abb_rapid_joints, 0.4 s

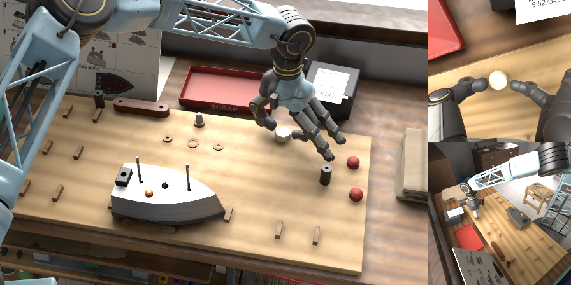R joints 15 71 -53 73 56 63 54, 671 -555 34, -1 -2 -100, -60 -80 2, 40, tips 0 -34 158, 30 124 157, 0 30 160, -30 124 157. Torso joints 519. Base. Camera -401 -324 1088, 71 -5 -71, -8 -100 -2
MoveAbsJ [14.8,71.1,-52.8,72.6,56.4,62.6,54.1], vmax, fine, tool0;
g_MoveTo 40.2;
Set_thumb [0.0,-33.7,157.8];
Set_index [30.3,124.5,157.2];
Set_middle [0.0,29.7,160.0];
Set_ring [-30.3,124.3,156.8];
Set_torso [519.5];
Set_base [0.0,0.0,0.0];

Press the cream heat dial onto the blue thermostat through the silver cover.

g_MoveTo 27.1;
Set_thumb [0.0,-27.6,157.8];
Set_index [30.3,124.4,157.3];
Set_middle [0.0,22.0,160.0];
Set_ring [-30.3,124.4,156.7];
